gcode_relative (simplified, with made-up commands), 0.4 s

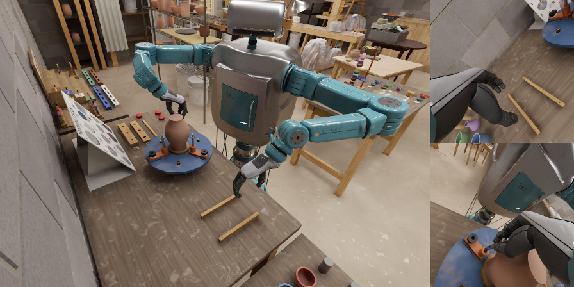R 377 -153 205, 0 -1 -100, -84 55 0, 0, tips 15 38 124, 23 50 125, 6 56 125. L 477 301 172, 0 -1 -100, -92 39 0, 64, tips 15 -7 124, 24 -86 126, 6 -86 126. Base. Camera 910 509 706, -61 -50 -61, -65 76 3

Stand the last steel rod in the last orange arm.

T1 G91 G1 X-0.4 Y2.7 Z-1.4 A0.3 B0.0 C0.3 S0.3
T2 G91 G1 X0.0 Y0.0 Z0.0 A0.0 B0.0 C0.0 S63.8
